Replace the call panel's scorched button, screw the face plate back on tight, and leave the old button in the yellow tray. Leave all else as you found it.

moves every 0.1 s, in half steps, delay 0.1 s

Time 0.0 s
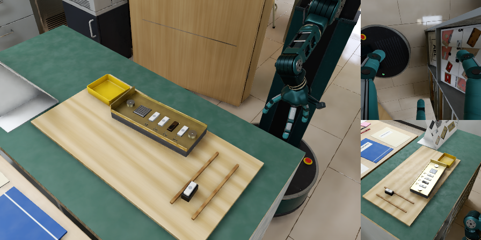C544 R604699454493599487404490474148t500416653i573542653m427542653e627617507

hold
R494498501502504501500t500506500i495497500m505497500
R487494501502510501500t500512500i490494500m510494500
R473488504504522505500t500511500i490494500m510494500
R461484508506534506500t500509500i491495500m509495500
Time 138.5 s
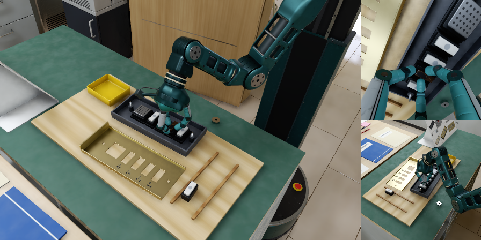C544 R500673419500600500555500584023t500479652i517510652m483510652e562648456

hold
Rt500503500i499499500m502499500
Rt500505500i497498500m504498500
Rt500505500
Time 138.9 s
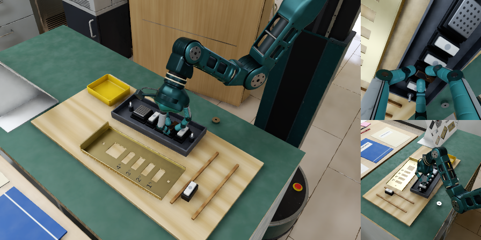C544 R500673419500600500555500584020t500481652i516509652m484509652e562648456

Rt500505500i501500500m499500500
Rt500502499i497498499m503498498
Rt500505497i493496496m508496496
Rt500505497i491495496m509495496
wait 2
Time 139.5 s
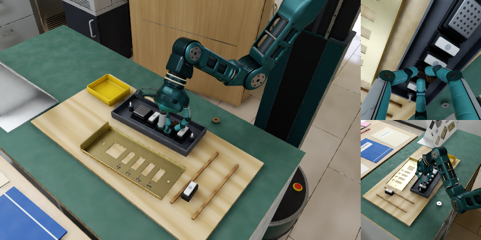C544 R500673419500600500555500584018t500484652i516509652m484509652e562648456

R502498501
R502494501
R500482500
R500468500t500502499i494497497m506496497
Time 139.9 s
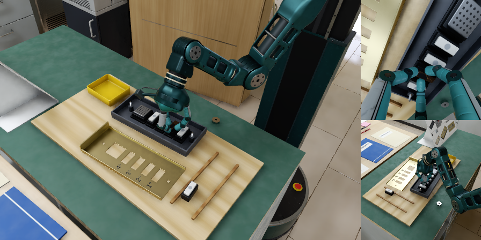C544 R500672419501600500555500583018t500485651i516509652m484509653e561648456

R500456500
R500452500
R500460500
R498472499
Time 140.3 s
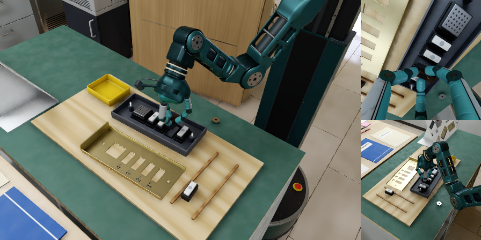C544 R500663419500600500555500583018t500485651i516509652m484509653e558645455

R500486500
hold
hold
hold
R491500506500502500500
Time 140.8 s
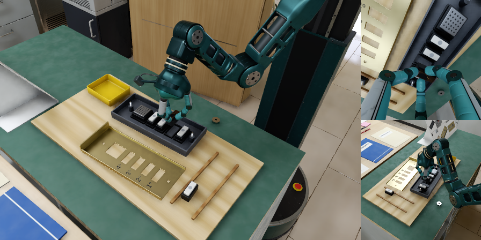C544 R500661419500600500555500584018t500485651i516509652m484509653e557645454

R481500514500504500500
R468500527500508500500
R454500536500510500500
R438500550499512502500
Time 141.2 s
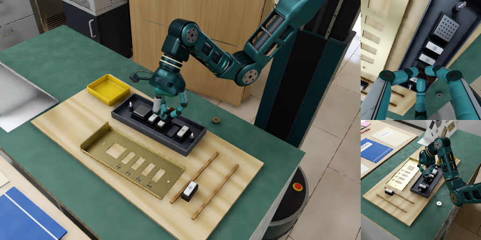C544 R494662424501600500559500581018t500485651i516509652m484509653e554643456

R428500557499514502500
R424500562502516501500
R422498563502516501500
R423498561501516503500t500502499i493496497m508496497
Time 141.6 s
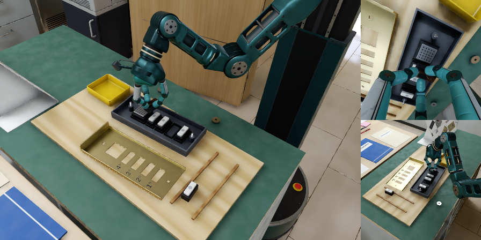C544 R478662436500600500567500574018t500485651i516509652m484509653e545638461

R424500562499514502500t500503499i492495496m509495496
R424500562500516500500
R424498562502516501500
R423498561501516503500
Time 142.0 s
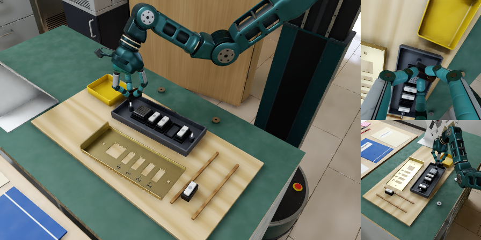C544 R463662449501600500575500566017t500485651i516509653m484509653e536630467

R423500561501514503500t500503498
R427502559501514503500
R432504555501514503500
R444506544501512503500
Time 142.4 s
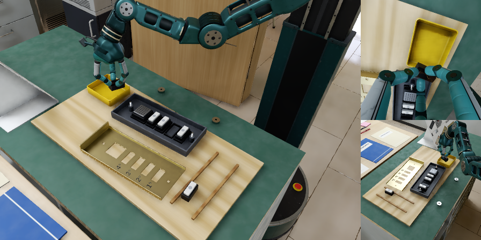C544 R449662460500600500581500559017t500486651i516509653m484509653e529620471

R459508533502508501500
R476510518
R487508508499502502500
R496506502499502502500
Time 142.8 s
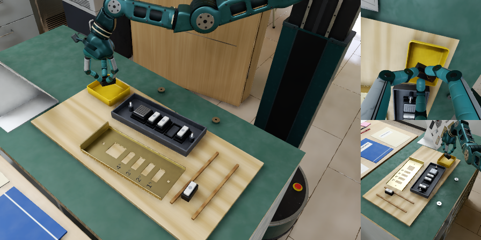C544 R442664466500600500584500555017t500486650i516509653m484509653e522609474

hold
hold
hold
R502506497
R502516497
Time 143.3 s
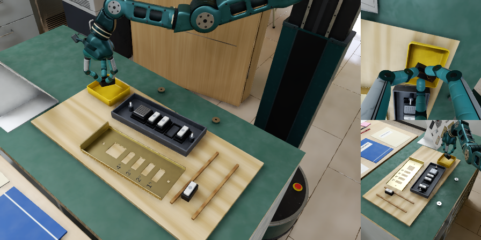C544 R441664466500600500584500554017t500486650i516509653m484509653e523609474

R502528497
R503536499500498500500
R503536499
R500528500
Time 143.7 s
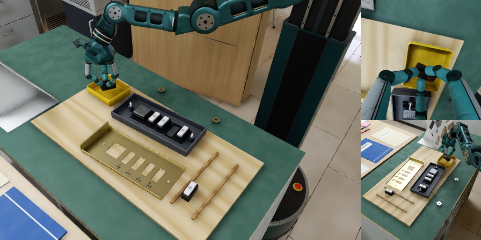C544 R442670466500600500584500555017t500486650i516509653m484509653e523610474

R500518500
R500510500
hold
hold
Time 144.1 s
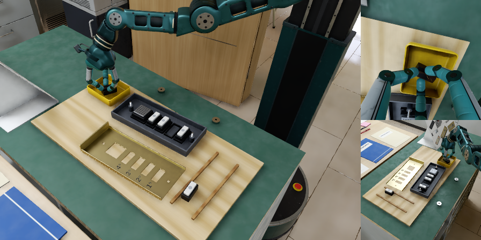C544 R442674466500600500584500555017t500485651i516509653m484509653e522609474

hold
Rt500502499i493496496m508496496
Rt500497501i498499498m502499498
Rt500492501i503502499m497502499
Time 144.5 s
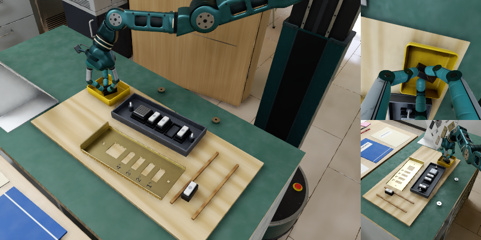C544 R442674466500600500584500555017t500485651i516509652m484509653e523609474

Rt500491502i505503500m495503500
Ri505503501m494504501
Rm496502501
R501496498t500499500
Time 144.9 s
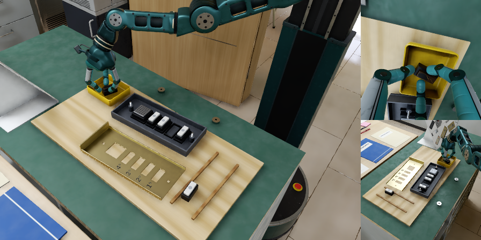C544 R442674466500600500584500555031t500476653i520512652m480512652e523609474

R501488498
R502478497
R504466493501500503500
R512460482498498506500
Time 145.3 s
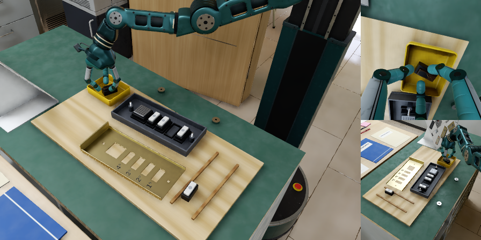C544 R442671465499600500584500555032t500476653i521512653m479512653e524612474

R525458463497496512500
R541468443493492517500
R557480425492490523500
R565488414491488528500
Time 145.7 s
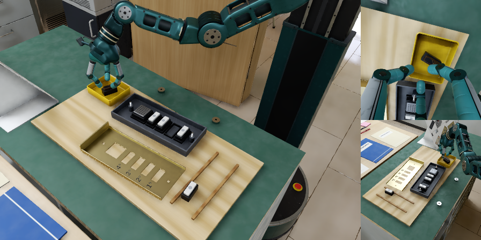C544 R448663457489599497581511558032t500476653i521512653m479512653e534628470

R570490407490486529500
R568492406490486529500
R568494406490486529500
R567494408490488529500
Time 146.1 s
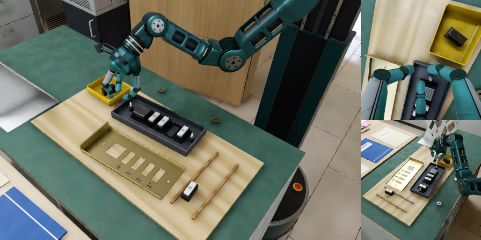C544 R461661438469594489571531564032t500476653i521512653m479512653e552643464

R567494408490488529500
R565494406492486523500
R565498406496486514500
R564502405502486501500
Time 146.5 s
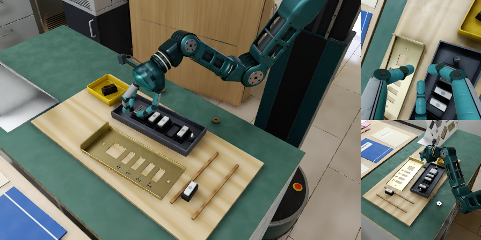C544 R474659418454586480557547567032t500476653i521512653m479512653e566651460

R562508407508486488500
R561508406513488480500
R561512406517488475500
R562512404516486472500
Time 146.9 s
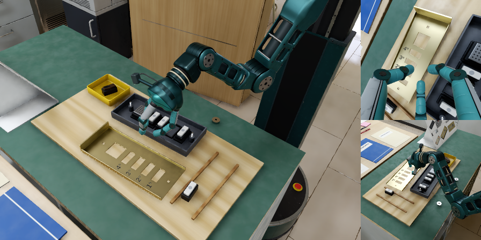C544 R487661399463591482555538575032t500476653i521512653m479512653e566649451

R561512406516486472500
R561510406516488472500
R561510406516488472500
R557510411515488474500
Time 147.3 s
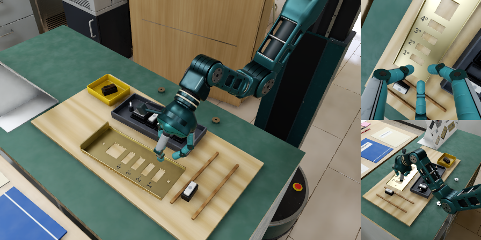C544 R500664380482598491553517583032t500476653i521512653m479512653e562641437

R551510421514488476500
R540508440511492481500
R527504460508494488500
R514502478
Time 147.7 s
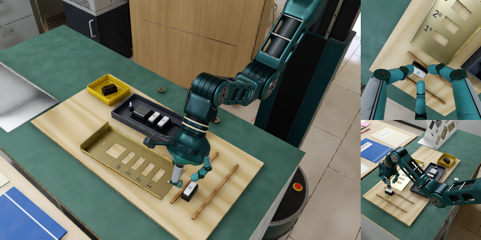C544 R511666365498600500548501588032t500476653i521512653m479512653e560633427

R506500492
R501500498498500499500
hold
hold
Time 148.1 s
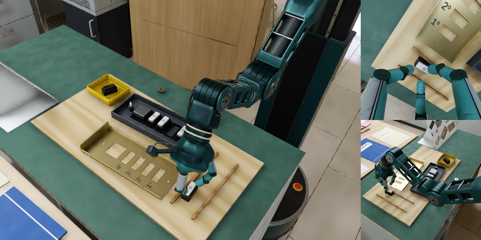C544 R512666364500600500547500588032t500476653i521512653m479512653e560632426

R500506500
R501514503500498500500
R502528504
R501534503
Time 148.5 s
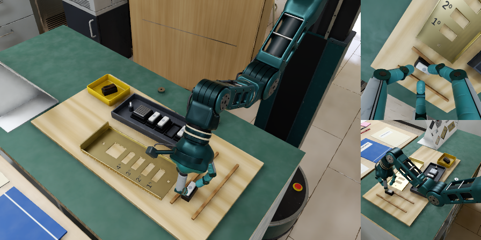C544 R512667364500600500547500588032t500476653i521512653m479512653e560633426

R501534503
R499526502
R500516500
R500508500
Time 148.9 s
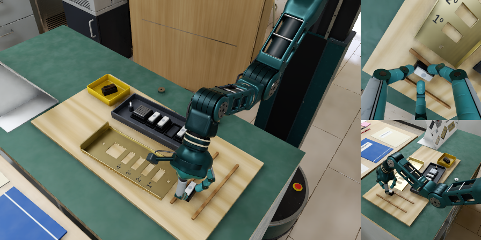C544 R512674364500600500547500589032t500476653i521512653m479512653e562635428

R500504500
R500502500
hold
hold
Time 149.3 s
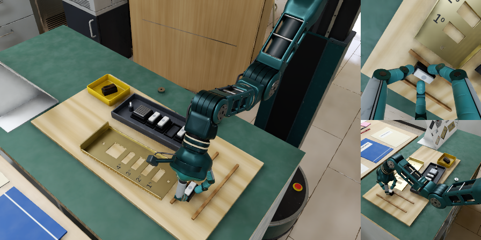C544 R512675364500600500547500589032t500476653i521512653m479512653e562635428

Rt500505500i496497500m505497500
hold
Rt500505500i495497500m505497500
Rt500505500i495497500m501499500
Rt500500499i495497500
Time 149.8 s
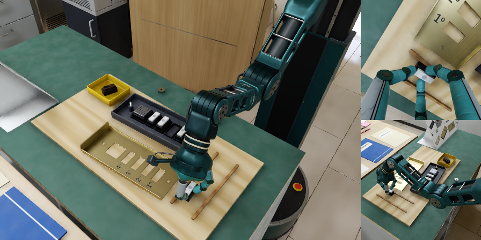C544 R512675364500600500547500589022t500481653i516509653m483510653e562635428

Rt500499500i495497500
R500500500i495497499
R500496500i494497499
R500488500t500503498i495497497m506497497
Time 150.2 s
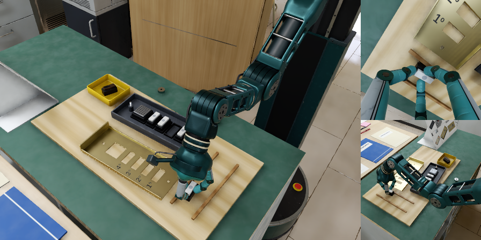C544 R512675364500600500547500589021t500480653i513507653m481511654e562635428

R500476500t500507497i492495495m511494495
R500464500i491495494
R500452500i491495495
R500454500
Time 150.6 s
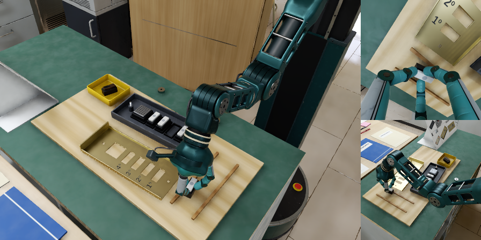C544 R512668364499600500546500589018t500484651i513507653m482511653e561633427

R500466500m511494495
R500480500
hold
hold
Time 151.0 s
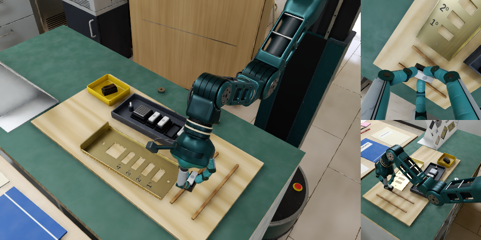C544 R512663364499600500547500589018t500484651i513507653m482511653e560632426

hold
hold
R499500509
R495500521501500498500
R491500542501502498500
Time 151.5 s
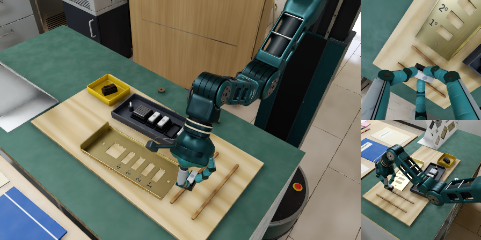C544 R512663366500600501546499589018t500484651i513507653m482511653e560633427

R484498559501504498500
R481500579502506497500
R478500591504506498500
R476500597505506496500
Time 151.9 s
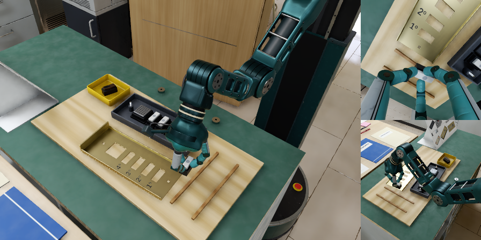C544 R508663381501600502550498587018t500484651i513507653m482511653e558637434

R476500597505506496500
R476500597505506496500
R477502595505506496500
R478502594504506498500
